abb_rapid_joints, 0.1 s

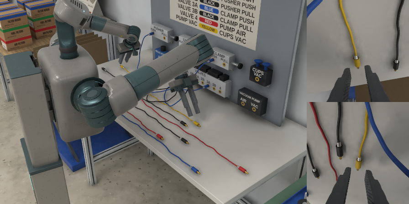R joints 105 -6 -121 87 -79 93 -10, 567 -23 58, 7 -57 -82, 99 11 0, 30. L joints 108 75 -124 105 -118 94 -51, 494 668 58, -6 57 -82, -99 -11 0, 30. Torso joints 691. Base. Camera -188 -1260 979, 35 78 -51, 90 -43 -3
T_ROB_R: MoveAbsJ [104.5,-5.8,-121.3,87.3,-78.9,93.3,-10.4], vmax, fine, tool0;
T_ROB_R: g_MoveTo 30.3;
T_ROB_L: MoveAbsJ [108.2,74.6,-124.1,104.9,-117.7,94.1,-51.3], vmax, fine, tool0;
T_ROB_L: g_MoveTo 30.3;
Set_torso [691.3];
Set_base [0.0,0.0,0.0];

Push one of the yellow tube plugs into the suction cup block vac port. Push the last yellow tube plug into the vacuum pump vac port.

T_ROB_R: MoveAbsJ [103.7,-5.5,-122.1,88.2,-80.2,92.4,-10.5], vmax, fine, tool0;
T_ROB_L: MoveAbsJ [107.1,74.6,-124.5,104.0,-118.3,92.5,-51.3], vmax, fine, tool0;
Set_base [0.0,-0.1,0.0];
